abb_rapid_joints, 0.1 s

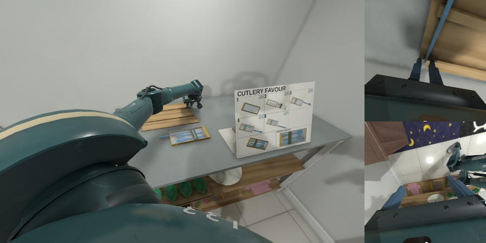R joints 12 135 -42 115 -41 53 104, 285 -481 166, 8 16 -98, -87 49 1, 107. L joints 72 42 -75 42 -130 66 -113, 637 540 32, 28 45 -85, -86 51 -1, 20. Torso joints 328. Base. Head 45 40. Camera 89 60 486, 54 54 -64, 71 -71 0
T_ROB_R: MoveAbsJ [12.4,134.7,-41.7,115.0,-41.3,53.1,103.7], vmax, fine, tool0;
T_ROB_R: g_MoveTo 107.5;
T_ROB_L: MoveAbsJ [72.0,41.8,-74.9,41.7,-130.2,66.3,-113.2], vmax, fine, tool0;
T_ROB_L: g_MoveTo 19.6;
Set_torso [327.9];
Set_base [0.0,0.0,0.0];
Set_head [45.1,40.0];

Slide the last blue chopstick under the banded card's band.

T_ROB_L: MoveAbsJ [72.1,42.0,-74.9,42.2,-130.2,66.5,-113.1], vmax, fine, tool0;
Set_base [-0.1,0.0,0.0];
